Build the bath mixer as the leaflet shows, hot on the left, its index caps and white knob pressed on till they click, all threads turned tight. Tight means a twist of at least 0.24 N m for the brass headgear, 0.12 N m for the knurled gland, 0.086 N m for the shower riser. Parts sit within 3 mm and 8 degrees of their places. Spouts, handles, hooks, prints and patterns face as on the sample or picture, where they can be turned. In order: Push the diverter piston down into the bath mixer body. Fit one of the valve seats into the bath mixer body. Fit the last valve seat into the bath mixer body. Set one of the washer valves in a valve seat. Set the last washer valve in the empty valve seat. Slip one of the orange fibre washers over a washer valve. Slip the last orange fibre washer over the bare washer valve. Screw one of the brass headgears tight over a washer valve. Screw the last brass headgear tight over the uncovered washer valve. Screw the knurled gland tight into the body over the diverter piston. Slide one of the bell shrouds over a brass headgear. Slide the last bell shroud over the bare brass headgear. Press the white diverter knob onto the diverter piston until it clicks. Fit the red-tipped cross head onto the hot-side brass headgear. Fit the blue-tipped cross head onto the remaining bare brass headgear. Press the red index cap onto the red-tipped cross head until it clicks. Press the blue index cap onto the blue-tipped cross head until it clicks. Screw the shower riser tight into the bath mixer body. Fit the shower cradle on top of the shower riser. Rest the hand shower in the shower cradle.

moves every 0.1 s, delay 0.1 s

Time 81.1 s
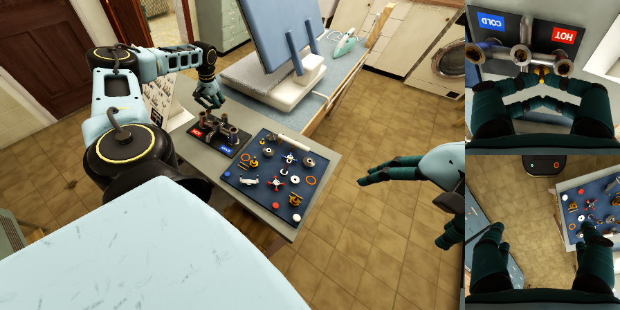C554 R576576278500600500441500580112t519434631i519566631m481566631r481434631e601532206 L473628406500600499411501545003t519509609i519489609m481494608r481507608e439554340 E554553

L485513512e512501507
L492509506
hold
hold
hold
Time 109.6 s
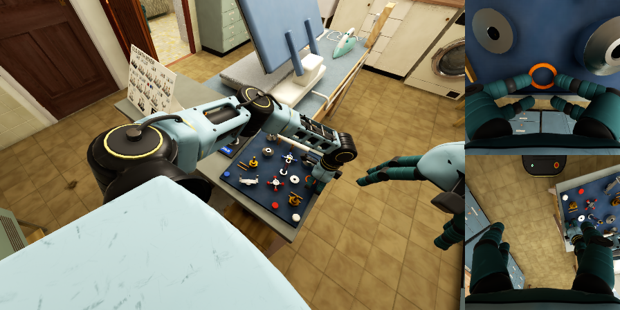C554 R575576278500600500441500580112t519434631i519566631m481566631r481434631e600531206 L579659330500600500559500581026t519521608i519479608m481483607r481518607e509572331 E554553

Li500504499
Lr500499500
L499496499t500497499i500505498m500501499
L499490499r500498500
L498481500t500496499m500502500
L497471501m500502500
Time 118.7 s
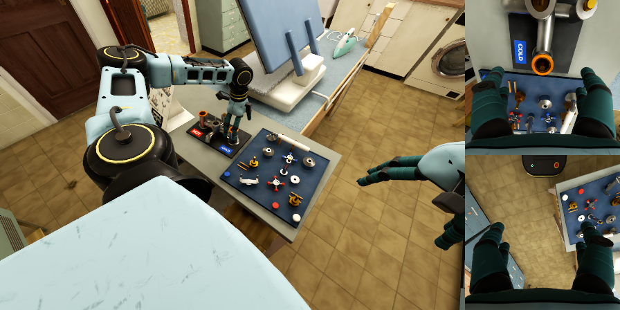C554 R575576278500600500441500580112t519434631i519566631m481566631r481434631e601532206 L505630379500600500550500586112t519566631i519434631m481434631r481566631e441554341 E554553

L501490496500494500500t500489500i500511500m500511500r500489500
L503491494501489500500t500490499i500510499m500510499r500490499
L504494491500484500500t500489500i500511500m500511500r500490500
L505496490500480500500t500489500i500511500m500511500r500489500
L505498488500475500500t500488500i500511500m500511500r500489500
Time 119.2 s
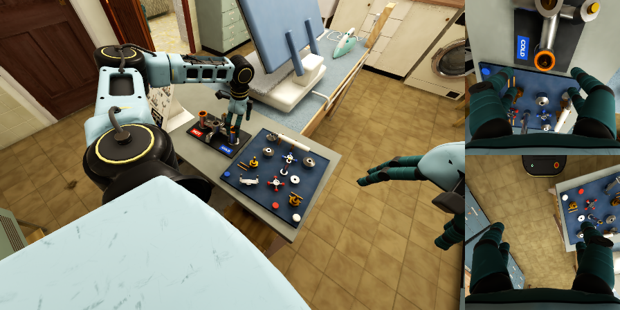C554 R576576278500600500441500580112t519434631i519566631m481566631r481434631e601532206 L506627377500600500537500593078t519546631i519452631m481452631r481549631e441554341 E554553

L506499486500471500500t500488500i500511500m500511500r500489500
L507499484500468500500t500488500i500511500m500511500r500489500
L508500483500466500500t500488500i500511500m500512500r500489500
L508501483500464500500t500493500i500512500m500512500r500488500
L509502482500463500500t500495500i500511500m500510500r500489500
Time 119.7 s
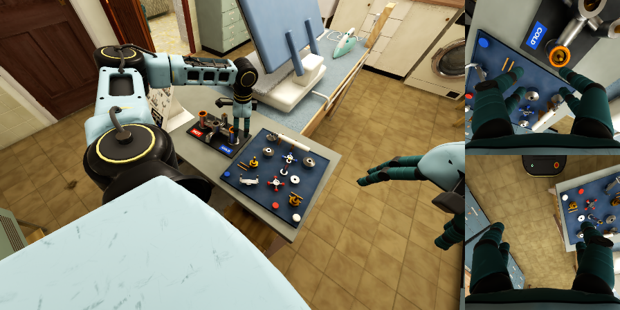C554 R575576278500600500441500580112t519434631i519566631m481566631r481434631e601532206 L509627372500600500494500600046t519529631i519467632m481467631r481533632e441554341 E554553

L508502482500463500500t500496500i500506500m500506500r500494500
L508503482500463500500t500498499i500502499m500502499r500498499
L508503482500463500500t500493499i500508498m500508498r500492498
L508504482499463500500t500499500i500502500m500502500r500498500
L508505482499463500500i500501500r500499500
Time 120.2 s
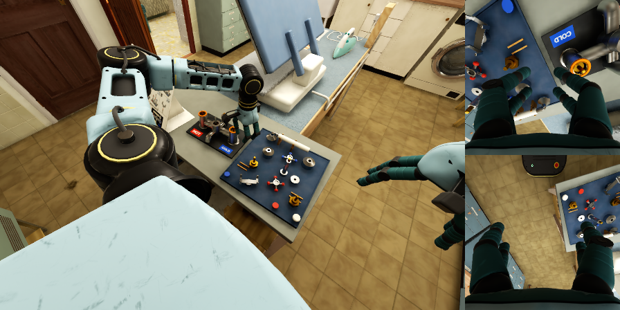C554 R575576278500600500441500580112t519434631i519566631m481566631r481434631e601532206 L512628365500600501443499582029t519522631i519477631m481477631r481523631e442555342 E554553

L509505482500463499500
L509505483500462500500
L508506482500462500500m500499500e507499504
L508507483500463500500
L508508483500464500500
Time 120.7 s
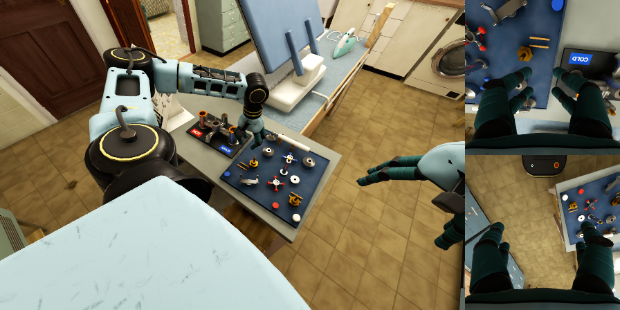C554 R575576278500600500441500580112t519434631i519566631m481566631r481434631e601532206 L516631358500600500409500541031t519523631i519477631m481477631r481524631e444555343 E554553

L508508483500465500500
L507509484500466500500
L507509485500469499500
L506509486500473499500
L505510488500477500500
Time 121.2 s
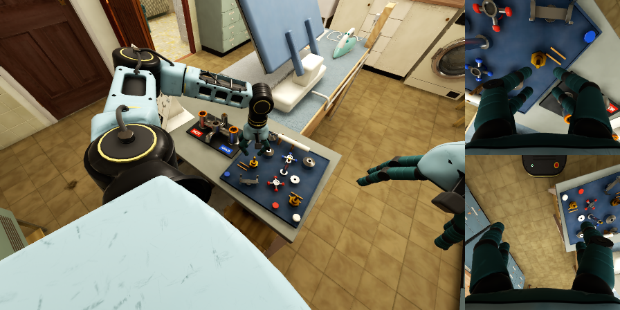C554 R575576278500600500441500580112t519434631i519566631m481566631r481434631e601532206 L520635352500600500400500493031t519523631i519477631m481476631r481524631e447556344 E554553

L504510491500481500500
L503511493500485500500
L502511494500490500500
L501508496500494500500
L500505497
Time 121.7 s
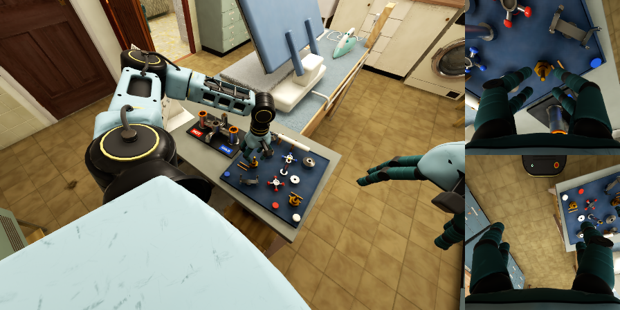C554 R575576278500600500441500580112t519434631i519566631m481566631r481434631e601532206 L521639349499600500405500470031t519523631i519477631m481476631r481524631e449558344 E554553

hold
hold
hold
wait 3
L499506499
L499514499
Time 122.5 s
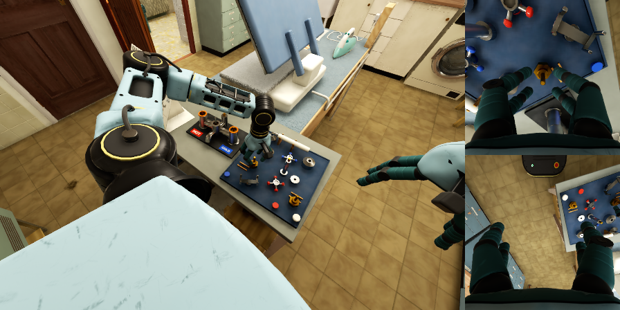C554 R575576278500600500441500580112t519434631i519566631m481566631r481434631e601532206 L521641349499600500405499468031t519523631i519477631m481476631r481524631e450558344 E554553

L500521499
L500523499
L500521499500501499500
L499515499
L499509499
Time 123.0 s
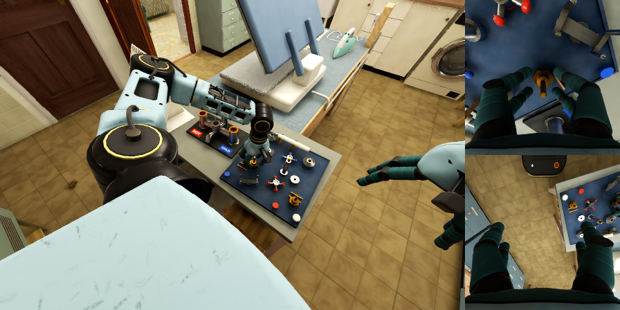C554 R575576278500600500441500580112t519434631i519566631m481566631r481434631e601532206 L521649349500600500405500468031t519523631i519477631m481476631r481524631e452561345 E554553

hold
hold
hold
hold
Lt500488500i500512500m500512500r500488500
hold
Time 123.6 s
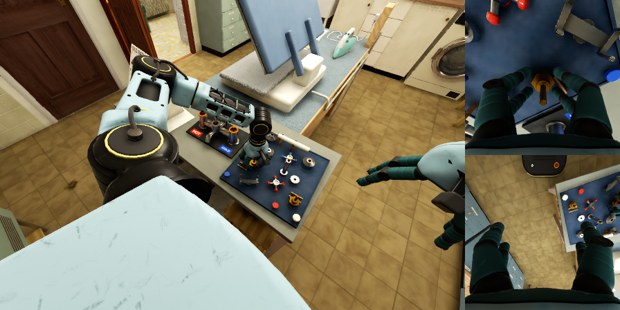C554 R575576278500600500441500580112t519434631i519566631m481566631r481434631e601532206 L521651349500600500405500469028t519522631i519478631m481477631r481523631e453561345 E554553

Lt500494500i500506500m500506500r500494500
Lt500497498i500505498m500506498r500495498
Lt500493496i500513494m500512494r500489495
Lt500491496i500515493m500514494r500486494
Lr500488495
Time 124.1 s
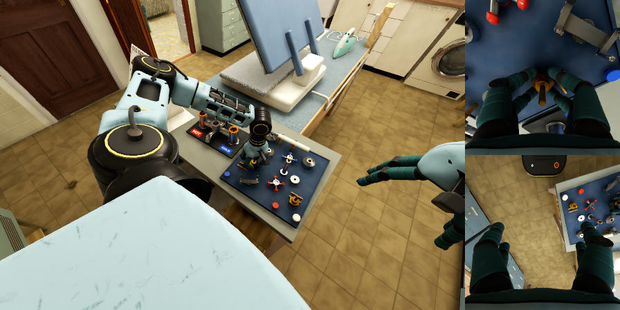C554 R575576278500600500441500580112t519434631i519566631m481566631r481434631e601532206 L521651349500600500405500469014t519515630i519485630m481486630r481515630e453561345 E554553

Lm500511495
Lr500488495
hold
hold
L500492499
L499485499500499500500
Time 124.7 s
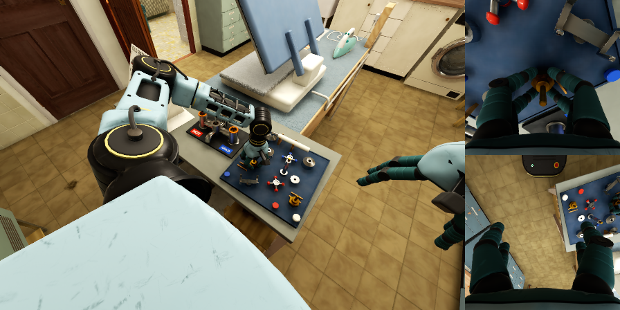C554 R575576278500600500441500580112t519434631i519566631m481566631r481434631e601531206 L521651349500600500405500469013t519515630i519485630m481486630r481515630e453561345 E554553

L496477502500496500500
L492471506500492500500
L485466514500485500500t500491496i500514494m500512495r500487494
L478464522500478500500t500490496i500516493m500514494r500485493
L471464530500469500500t500489495i500518492m500516493r500483492
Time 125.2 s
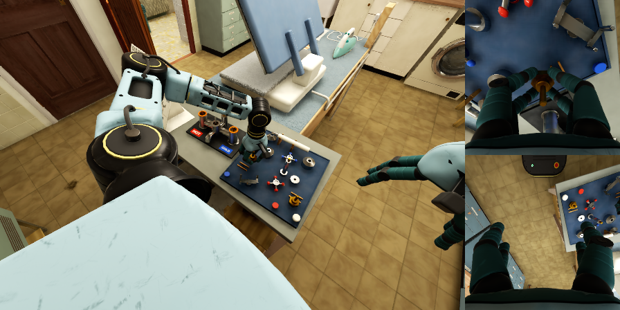C554 R575576278500600500441500580112t519434631i519566631m481566631r481434631e601532206 L518641352500600500409500458013t519514630i519485630m481486630r481514630e445557343 E554553

L465466536500463501500t500488495i500519491m500517492r500482492
L461469540500459501500
L458473542501457501500
L457477543501456500500
L456480544500455500500
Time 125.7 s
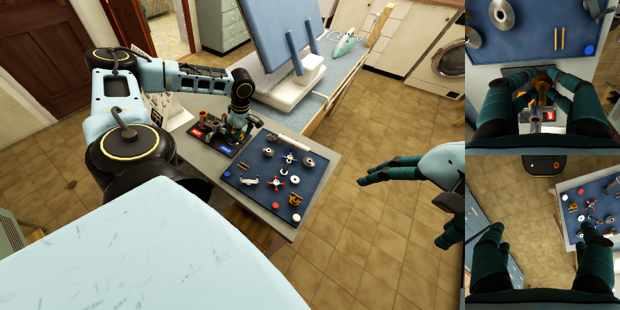C554 R575576278500600500441500580112t519434631i519566631m481566631r481434631e601532206 L504629366500600500440500420013t519514630i519485630m481487630r481514630e436554339 E554553

L456482545500454500500
L456484545500454501500
L456487546501454501500
L455489545501454501500
L456493544501455501500
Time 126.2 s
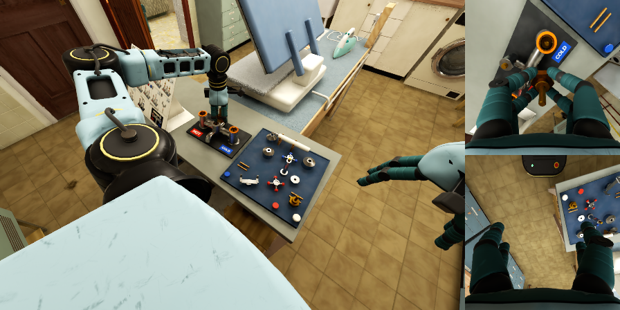C554 R576576278500600500441500580112t519434631i519566631m481566631r481434631e601532206 L484622388500600499510499400013t519514630i519485630m481487630r481514630e430552335 E554553

L459496541501457501500
L464501536501463501500
L470505529501469501500
L479508520501478500500
L487509512501486500500
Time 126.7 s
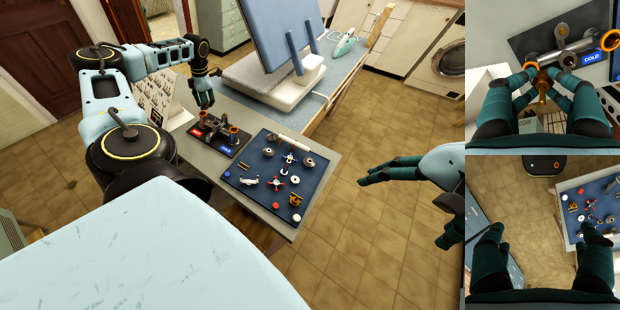C554 R576576278500600500441500580112t519434631i519566631m481566631r481434631e601532205 L468622404500600499561499421013t519514630i519485630m481487630r481514630e434553337 E554553

L493507506i501520491
hold
hold
hold
hold
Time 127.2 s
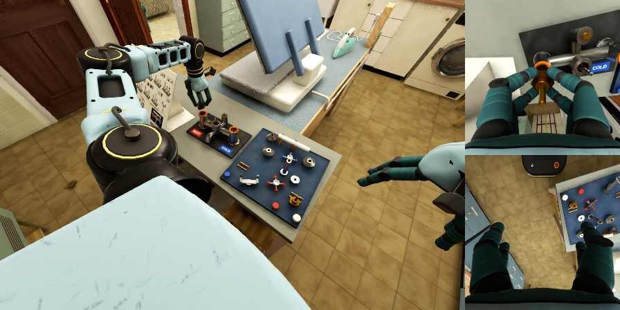C554 R576576278500600500441500580112t519434631i519566631m481566631r481434631e601532205 L466624407500600500568500427013t519514630i519485630m481487630r481514630e435553338 E554553

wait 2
L500505497
L500512497
L500518497
L500518498
L499515498501500500500t499489496i501520490m501516493r501482492
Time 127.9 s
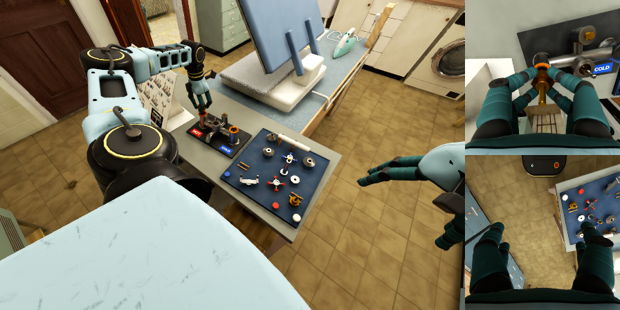C554 R576576278500600500441500580112t519434631i519566631m481566631r481434631e601532206 L466629406500600500568500426013t519514630i519485630m481487630r481514630e436554338 E554553

L499511498
hold
hold
hold
hold
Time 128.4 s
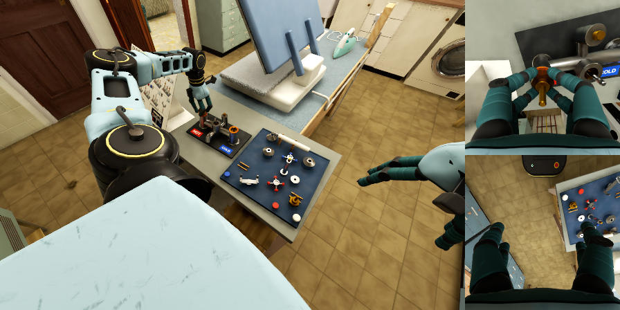C554 R576576278500600500441500580112t519434631i519566631m481566631r481434631e601532206 L466633406500600501568500427013t519514630i519486630m481487630r481514630e436555339 E554553

L500501499500522500500
L500501499500544500500
L500501499500561500500
L500501498500567500500
L500500498500569500500
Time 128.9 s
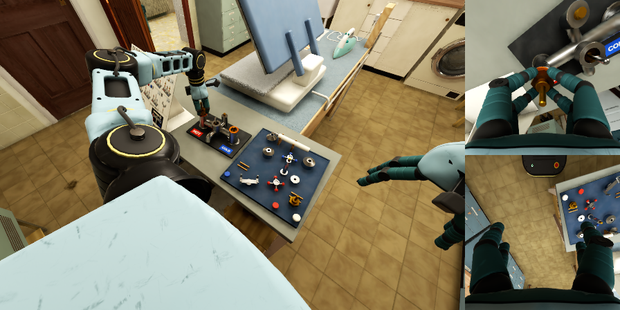C554 R576576278500600500441500580112t519434631i519566631m481566631r481434631e601532206 L466633407501600500516500401013t519514630i519485630m481487630r481514630e436555339 E554553

L500500498500569500500
L500500498500569500500
L500500498501569500500
L500500498501570500500
L500500498500570500500
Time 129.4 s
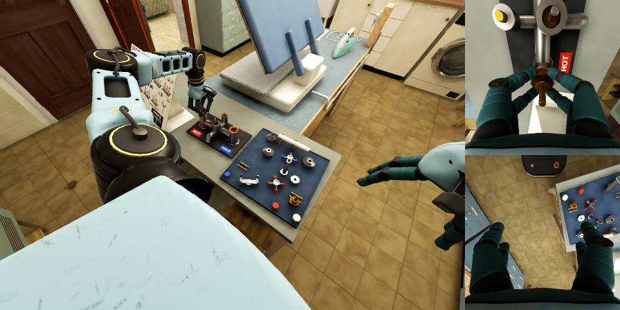C554 R576576278500600500441500580112t519434631i519566631m481566631r481434631e601532206 L466633406501600500426501433013t519514630i519485630m481487630r481514630e436555339 E554553

L500500498500570501500
L500500498500569501500
L500500498500569500500
L500500498500569500500
L500500498500569500500
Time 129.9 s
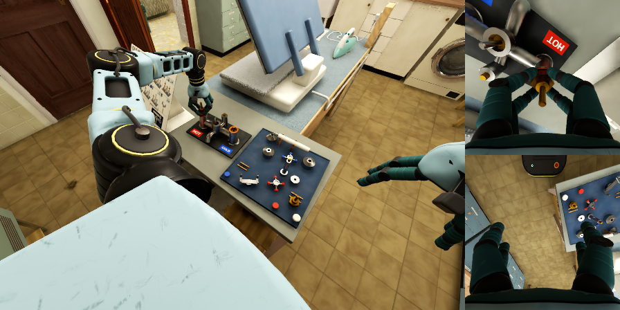C554 R576576278500600500441500580112t519434631i519566631m481566631r481434631e601532206 L466633407500600499401500516012t519514630i519485630m481487630r481514630e437555339 E554553

L500500498500569500500
L499500498500569500500
L499500498500569500500
L499500498500570500500
L499500498501566500500
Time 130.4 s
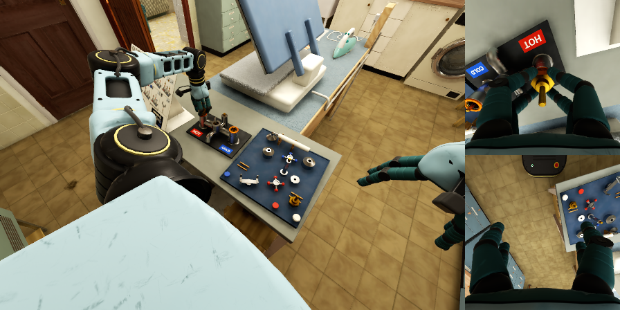C554 R576576278500600500441500580112t519434631i519566631m481566631r481434631e601532206 L466633407500600499470501595012t519514630i519485630m481487630r481514630e437555339 E554553

L499500498501547500500
L499500498500525500500
hold
L499500498500503500500
hold
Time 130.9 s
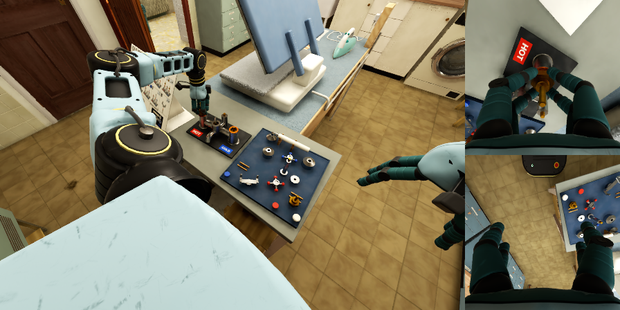C554 R576576278500600500441500580112t519434631i519566631m481566631r481434631e601532206 L466633406500600500511500599012t519514630i519486630m481487630r481514630e437555339 E554553

hold
Lt499489495i501520490m501516493r501482491
L500498499i501520490m501516493r501482491
Li501520490m501516493r501482491
Li501520490m501516493r501482491
Li501520490m501516493r501483492
L500499498t500493498i501513495m501510496r501489496
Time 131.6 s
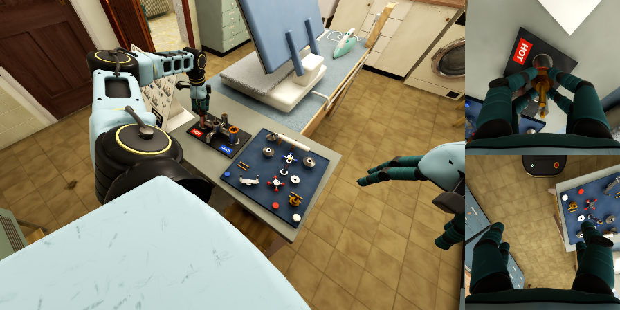C554 R576576278500600500441500580112t519434631i519566631m481566631r481434631e601532206 L466633406500600500511500599015t519515630i519485630m481486630r481515630e437555339 E554553

Lt500499499i500502499m500502499r500498499
Lt500502500i500498500m500498500r500502500
Lt500504500i500496500m500496500r500504500
Li500496500m500496500
hold
Lt500502500m500497500r500502500
Lt500502501i500498501m500497501r500503501
L499499499500491500500t500503501m500497501
L499500499500469500500i500498501r500503501
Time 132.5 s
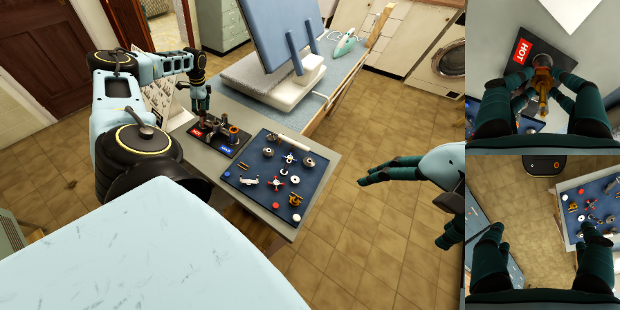C554 R576576278500600500441500580112t519434631i519566631m481566631r481434631e601532206 L466633406500600500511500599024t519520631i519480630m481480630r481519630e437555339 E554553

L499500499500447500500
L499500498500432500500m500499500
L499500498500427500500i500499500m500499500
L500499498500425500500
L500499499500425500500
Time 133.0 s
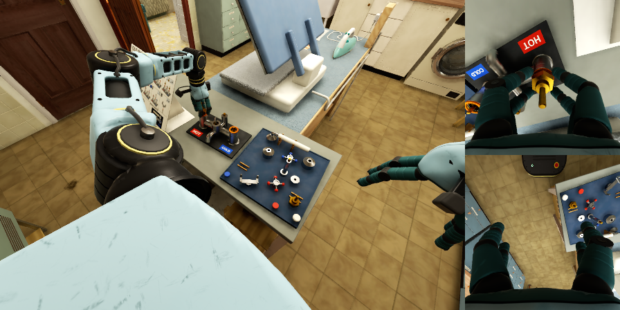C554 R576576278500600500441500580112t519434631i519566631m481566631r481434631e601532206 L466633406500600500444500583027t519522631i519479631m481479631r481522631e437555339 E554553

L500499499500425500500
L500499499500425500500
L500499498500425500500
L500499498500425500500
L499499498500425500500
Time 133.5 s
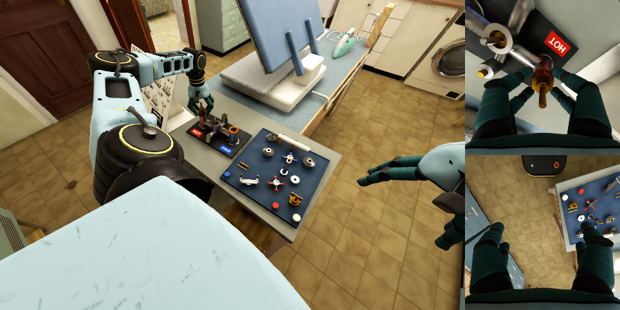C554 R576576278500600500441500580112t519434631i519566631m481566631r481434631e601532206 L466633406500600500403500477028t519522631i519478631m481478631r481522631e437555339 E554553

L499499498500426500500
L500498499500426500500
L500498499500425500500
L500499498500425500500
L499499498501425500500
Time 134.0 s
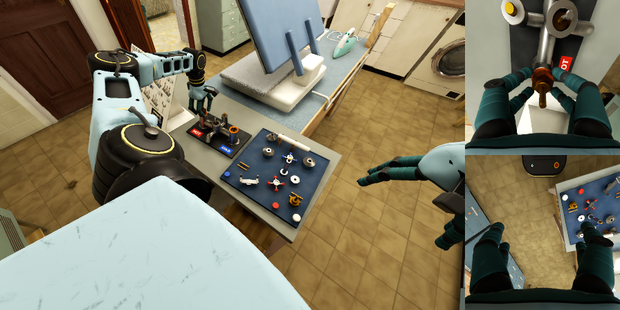C554 R576576278500600500441500580112t519434631i519566631m481566631r481434631e601532206 L466633406500600500475500403028t519522631i519478631m481478631r481522631e437556339 E554553

L499499498501425500500
L500499498501425500500
L500499498500425500500
L500499499500425500500
L500499499500425500500
